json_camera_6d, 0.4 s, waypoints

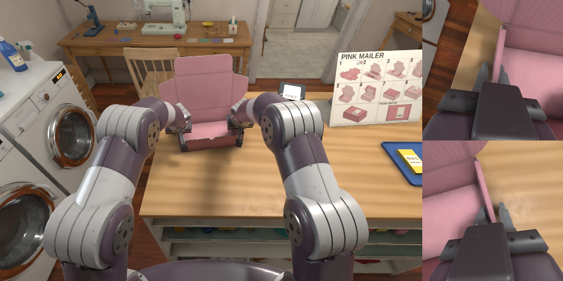R 112 -57 857, 5 15 99, 100 -9 -4, 29. L -136 -37 852, -15 17 97, 98 -6 16, 22. Base. Head 0 47. Camera 1484, 0 -68 -73
{"right": {"position": [0.112, -0.057, 0.857], "rotation": [-0.080, -0.985, 0.151, 0.995, -0.087, -0.042], "gripper": 0.029}, "left": {"position": [-0.136, -0.037, 0.852], "rotation": [-0.084, -0.984, 0.159, 0.985, -0.058, 0.164], "gripper": 0.022}, "base": [0.000, 0.000, 0.000], "head": [-0.001, 0.821]}

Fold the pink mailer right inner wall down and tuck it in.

{"right": {"position": [0.112, -0.064, 0.867], "rotation": [-0.108, -0.982, 0.152, 0.993, -0.114, -0.035], "gripper": 0.018}, "left": {"position": [-0.141, -0.033, 0.863], "rotation": [-0.109, -0.985, 0.137, 0.976, -0.079, 0.205], "gripper": 0.021}, "base": [0.000, 0.000, 0.000], "head": [0.001, 0.821]}
